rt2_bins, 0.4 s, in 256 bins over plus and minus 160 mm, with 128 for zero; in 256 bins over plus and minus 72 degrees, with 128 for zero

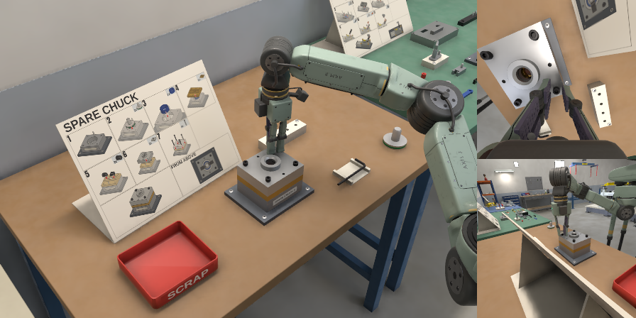R 788 5 117, 0 0 -100, 94 -34 0, 21. Base. Camera 81 730 880, 59 -51 -63, -66 -75 -1

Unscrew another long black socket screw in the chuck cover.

0 128 128 128 128 128 128 255 128 128 128
